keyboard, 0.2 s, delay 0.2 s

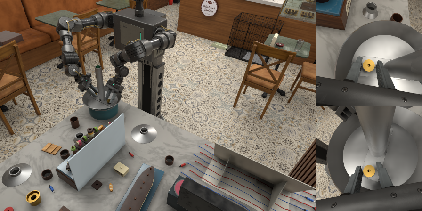R -374 910 1191, 61 79 -3, -4 0 -100, 33. L -272 911 1129, -38 79 -49, -80 -1 60, 33. Base. Camera 1036, 3 64 77, 100 -5 0

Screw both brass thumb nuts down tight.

-
